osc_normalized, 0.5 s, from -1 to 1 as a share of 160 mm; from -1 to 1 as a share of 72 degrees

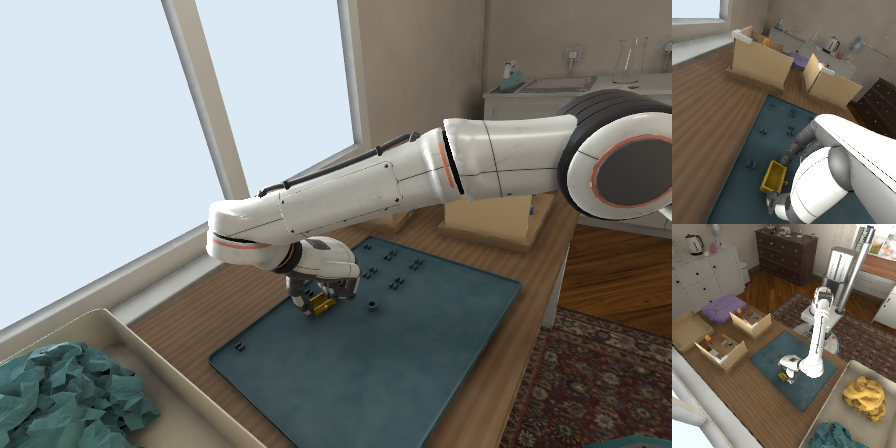R 748 162 29, 19 -5 -98, -24 -97 1, 26, tips 21 33 176, 22 100 178, 9 62 96, -14 58 85, -30 57 77. Base. Camera 337 532 486, 60 -65 -47, -78 -61 -14

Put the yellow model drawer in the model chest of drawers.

[-0.048, -0.125, 0.315, 0.001, -0.003, 0.011, 0.83, 0.000, 0.000, 0.000, 0.000, 0.000, 0.000, 0.000, 0.003, -0.026, -0.006, 0.009, -0.022, -0.004, 0.008, -0.020, 0.000, 0.000, 0.000]
